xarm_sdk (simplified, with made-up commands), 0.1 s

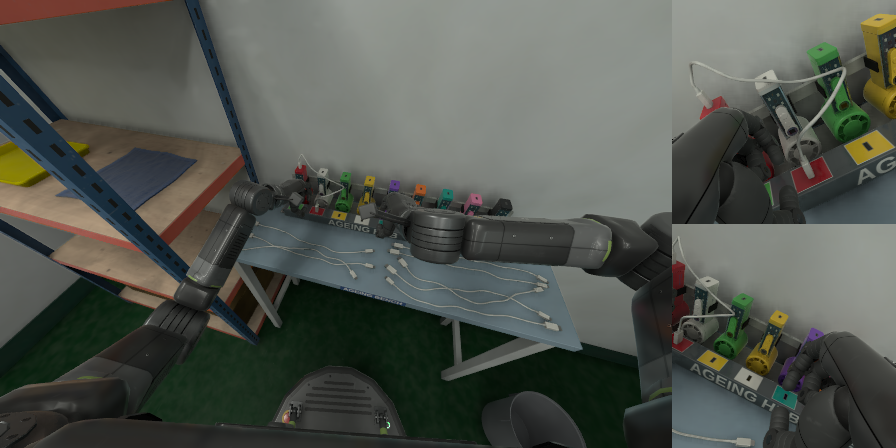R 455 -82 166, 26 27 -93, 96 -16 22, 8, tips 18 31 107, 18 63 108, 6 44 74, -10 40 66, -21 39 60. L 591 121 81, 19 -30 -93, -94 22 -26, 12, tips 17 -28 107, 18 -66 108, 7 -43 74, -10 -40 66, -22 -39 60. Base. Camera 92 3 579, 65 4 -76, 5 -100 0
right.set_servo_cartesian([455.3, -82.4, 166.2, 166.4, -17.4, 84.8])
right.set_gripper_position(68)
right.move_thumb(17.7, 30.7, 106.8)
right.move_index(18.4, 62.9, 108.0)
right.move_middle(5.8, 43.7, 74.4)
right.move_ring(-10.2, 40.2, 65.8)
right.move_little(-21.2, 38.8, 59.9)
left.set_servo_cartesian([590.5, 121.2, 81.3, -164.4, -14.2, -106.8])
left.set_gripper_position(103)
left.move_thumb(17.5, -28.0, 106.6)
left.move_index(17.6, -65.8, 108.2)
left.move_middle(6.6, -43.4, 74.4)
left.move_ring(-10.1, -40.1, 65.7)
left.move_little(-21.6, -39.3, 59.7)
base.move(0.0, 0.0, 0.0)

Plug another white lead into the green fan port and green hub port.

right.set_servo_cartesian([463.0, -83.4, 126.9, 169.7, -10.0, 88.0])
right.set_gripper_position(49)
right.move_thumb(17.7, 32.0, 105.8)
right.move_index(18.0, 60.3, 107.0)
right.move_middle(5.7, 43.8, 74.4)
right.move_ring(-10.3, 40.2, 65.3)
right.move_little(-20.8, 38.8, 59.9)
left.set_servo_cartesian([556.0, 143.8, 88.9, -165.3, -12.0, -107.6])
left.set_gripper_position(113)
left.move_thumb(17.5, -27.0, 106.7)
left.move_index(17.6, -66.3, 108.1)
left.move_middle(6.6, -43.3, 74.4)
left.move_ring(-10.1, -40.0, 65.8)
left.move_little(-21.3, -39.4, 59.6)
base.move(0.1, 0.1, 0.0)
